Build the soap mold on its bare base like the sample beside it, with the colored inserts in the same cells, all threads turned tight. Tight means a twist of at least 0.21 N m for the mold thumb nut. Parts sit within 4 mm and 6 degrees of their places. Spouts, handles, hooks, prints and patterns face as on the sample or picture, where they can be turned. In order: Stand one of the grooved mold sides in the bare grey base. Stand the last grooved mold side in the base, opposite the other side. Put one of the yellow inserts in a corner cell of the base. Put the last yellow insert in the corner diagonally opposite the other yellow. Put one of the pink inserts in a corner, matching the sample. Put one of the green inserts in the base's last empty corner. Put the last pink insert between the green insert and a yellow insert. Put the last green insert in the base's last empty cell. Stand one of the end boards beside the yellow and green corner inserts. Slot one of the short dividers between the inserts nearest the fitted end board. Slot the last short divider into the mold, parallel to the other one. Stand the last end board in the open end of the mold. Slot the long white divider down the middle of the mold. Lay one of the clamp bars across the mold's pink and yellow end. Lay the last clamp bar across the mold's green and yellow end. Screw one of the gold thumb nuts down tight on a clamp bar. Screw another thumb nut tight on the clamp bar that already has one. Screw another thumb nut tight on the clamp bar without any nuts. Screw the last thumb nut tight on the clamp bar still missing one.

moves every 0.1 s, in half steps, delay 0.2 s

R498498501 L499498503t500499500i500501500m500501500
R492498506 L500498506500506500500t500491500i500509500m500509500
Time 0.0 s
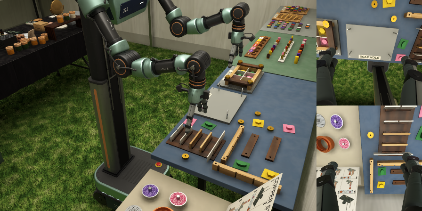C534 R529665468500600500547500588126t500425646i512574647m488574647e462623508 L588652576500600500453500412126t500575645i512426647m488426647e522621613

R480496510500496500500 L503500512500514500500t500488500i500512500m500512500
R452500525500492500500 L505506528500536500500t500489500i500511500m500511500
R419506540500486500500 L508512549500562500500t500491500i500511500m500511500
R392512552500484500500 L506524565500582500500t500493500i500511500m500511500
R380516559500480500500 L501534569500594500500t500494500i500511500m500511500
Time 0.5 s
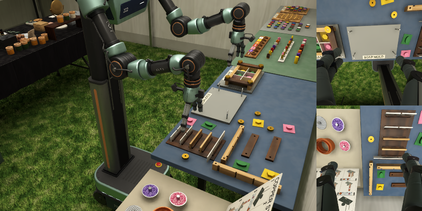C534 R523665471500600500544500590126t500425646i512574647m488574647e458626509 L589654579500600500437500422108t500563646i512438647m488438647e523621615

R378518560500480500500 L493542566500596500500t500494500i500511500m500511500
R375522559501480502500 L488546564500600500500t500494500i500504500m500504500
R379522557501480502500 L480546561500598500500t500493500i500504500m500504500
R379522557501480502500 L471546560500598500500t500492500i500503500m500503500
R379520557502480499500 L463546557500596500500t500499500i500505500m500505500
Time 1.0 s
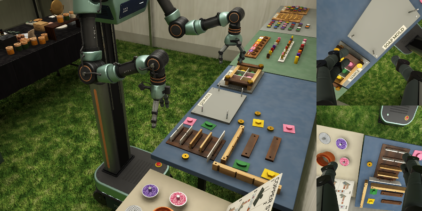C534 R491670486500600499527501596126t500425646i512574647m488574647e425635515 L588664596500600500400500496085t500554646i512452647m488451647e521627630

R384518555502480499500 L456542551500590500500t500488500i500514499m500514499
R408516543500484500500 L462532540500572500500t500498500i500501500m500501500
R444510528501492502500 L475518523500546500500t500492500i500505500m500505500
R475504513503496501500 L489510511500524500500t500503499i500494500m500494500
hold
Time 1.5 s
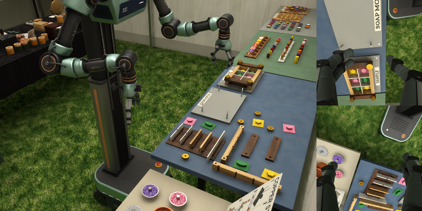C534 R463675498501600499511501599126t500425646i512574647m488574647e388624514 L579674609500600500425500566068t500544646i512460647m488460647e511633645

R500500500
hold
hold
hold
L497498503
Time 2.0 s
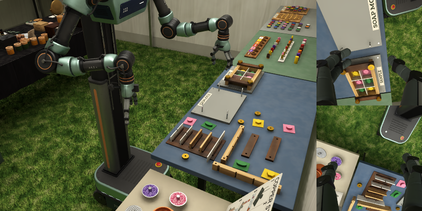C534 R462675499500600500510500599126t500425646i512574647m488574647e384621513 L579675609500600500429500571075t500547645i512455646m488455646e510634647

R496498502 L495498504
R496496502
hold
hold
hold
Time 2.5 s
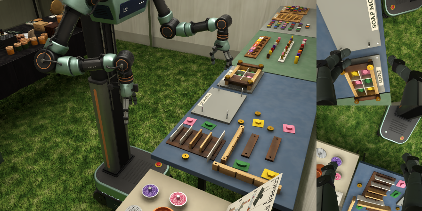C534 R462675499500600500510500599126t500425646i512574647m488574647e383621513 L578675610500600500429500571075t500547645i512455646m488455646e509634647

B501500498
B503500492
B508501483
R500500500 B513501472
B517501461
B521501450
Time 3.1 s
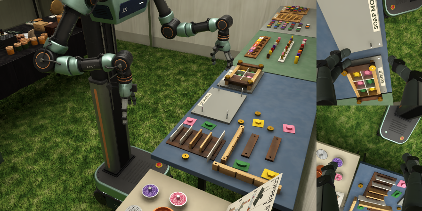C534 R460675499500600500513500599126t500425646i512574647m488574647e383621513 L579675606500600500431500572075t500547645i512455646m488455646e512634645

B525501443
B529501435
B531501428
B533501424
L498498501 B535500420
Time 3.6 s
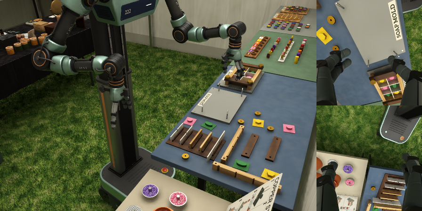C534 R452675491500600500531500595126t500425646i512574647m488574647e378621520 L588675575500600500445500584075t500547645i512455646m488455646e529634625

B536500419
B536500417
B536501417
B534501422
B532501425
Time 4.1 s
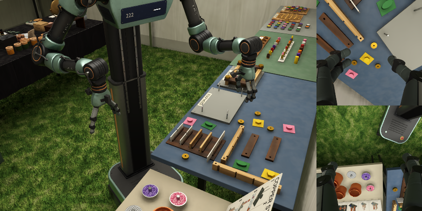C534 R435675482500600500557500582126t500425646i512574647m488574647e373621531 L590675523500600500472500596075t500547645i512455646m488455646e548634588

B530500430
B528501436
B525501443
B520501452
B515500464
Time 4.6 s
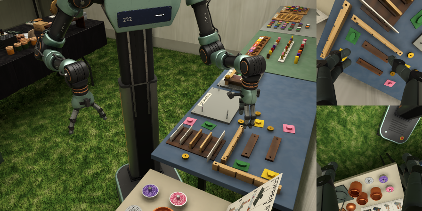C534 R419675479500600500576499565126t500425646i512574647m488574647e371621543 L579675478500600500498500600075t500547645i512455646m488455646e556634552

B511501474
B507501483
hold
hold
hold
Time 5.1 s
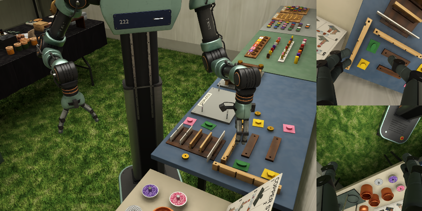C534 R411675479500600500584499554126t500425646i512574647m488574647e372620548 L569675457500600500511500599075t500547645i512455646m488455646e556634534

hold
hold
L501500497500502500500t500498500i500502500m500502500
L504500494500506500500t500489500i500510500m500510500
L510510487498514501500t500487500i500512500m500512500
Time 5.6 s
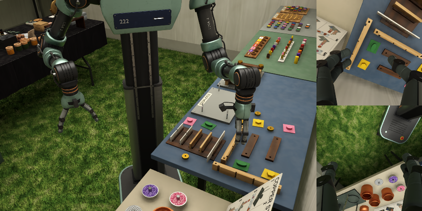C534 R411675479500600500584500554126t500425646i512574647m488574647e372621548 L569675457500600500511500599075t500547645i512455646m488455646e556634534

L514524481498520501500t500488500i500512500m500512500
L517548473498524501500t500488500i500512500m500512500
L517570469496526502500t500496500i500503500m500503500
L517582469496528502500t500486497i500511498m500511498
L516584471496528500500t500498500i500501500m500501500
